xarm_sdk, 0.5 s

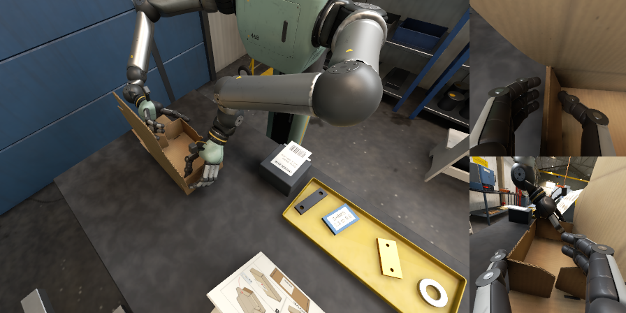R 516 -124 86, 2 100 -8, 97 0 25, 90, tips 0 -77 144, 23 30 147, 0 31 147, -23 52 146. L 586 86 52, 74 -3 -67, -5 -100 0, 29, tips 0 25 145, 23 -20 146, 0 -22 146, -23 -21 146. Base. Camera 707 422 632, -38 -42 -82, -69 72 -5
right.set_servo_cartesian([515.6, -124.4, 85.9, 107.4, -74.5, 162.2])
right.set_gripper_position(608)
right.move_thumb(0.0, -77.3, 144.0)
right.move_index(23.0, 30.4, 146.7)
right.move_middle(0.0, 30.6, 146.8)
right.move_ring(-23.0, 51.6, 146.1)
left.set_servo_cartesian([586.4, 86.2, 52.2, 180.0, -48.1, -2.6])
left.set_gripper_position(197)
left.move_thumb(0.0, 25.4, 145.0)
left.move_index(23.0, -20.0, 145.5)
left.move_middle(0.0, -21.5, 145.6)
left.move_ring(-23.0, -20.5, 145.7)
base.move(0.0, 0.0, 0.0)

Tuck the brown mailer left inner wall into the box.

right.set_servo_cartesian([514.9, -124.7, 76.0, 112.1, -77.4, 157.5])
right.set_gripper_position(589)
right.move_thumb(0.0, -74.5, 145.7)
right.move_index(23.0, 30.6, 146.7)
right.move_middle(0.0, 30.8, 146.8)
right.move_ring(-23.0, 40.3, 146.2)
left.set_servo_cartesian([588.6, 77.0, 49.7, 180.0, -48.1, -2.6])
left.set_gripper_position(166)
left.move_thumb(0.0, 20.1, 141.1)
left.move_index(23.0, -22.6, 146.6)
left.move_middle(0.0, -22.8, 146.7)
left.move_ring(-23.0, -22.6, 146.8)
base.move(0.0, 0.1, 0.0)
